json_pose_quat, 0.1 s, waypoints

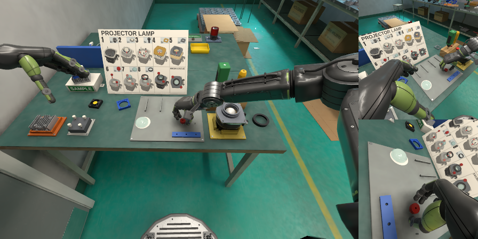R 522 -24 33, 0 0 -100, 67 74 0, 35, tips 15 22 125, 24 72 125, 6 72 125, -10 40 66, -21 39 59. L 440 293 287, -21 -54 -82, -93 36 1, 96, tips 15 12 123, 21 -106 124, 4 -106 125, -13 -107 122, -28 -104 102. Base. Head -1 51. Camera 99 1 554, 63 -1 -78, -2 -100 0
{"right": {"position": [0.522, -0.024, 0.033], "rotation": [0.000, 0.359, 0.933, 0.001], "gripper": 0.035, "thumb": [0.015, 0.022, 0.125], "index": [0.024, 0.072, 0.125], "middle": [0.006, 0.072, 0.125], "ring": [-0.010, 0.040, 0.066], "little": [-0.021, 0.039, 0.059]}, "left": {"position": [0.440, 0.293, 0.287], "rotation": [0.252, 0.540, -0.786, 0.168], "gripper": 0.096, "thumb": [0.015, 0.012, 0.123], "index": [0.021, -0.106, 0.124], "middle": [0.004, -0.106, 0.125], "ring": [-0.013, -0.107, 0.122], "little": [-0.028, -0.104, 0.102]}, "base": [0.000, 0.000, 0.000], "head": [-0.015, 0.887]}

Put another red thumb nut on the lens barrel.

{"right": {"position": [0.522, -0.024, 0.030], "rotation": [-0.001, 0.362, 0.932, -0.006], "gripper": 0.036, "thumb": [0.015, 0.022, 0.124], "index": [0.024, 0.073, 0.125], "little": [-0.022, 0.039, 0.058]}, "left": {"rotation": [0.248, 0.541, -0.787, 0.164]}, "base": [0.000, 0.000, -0.001], "head": [-0.024, 0.885]}
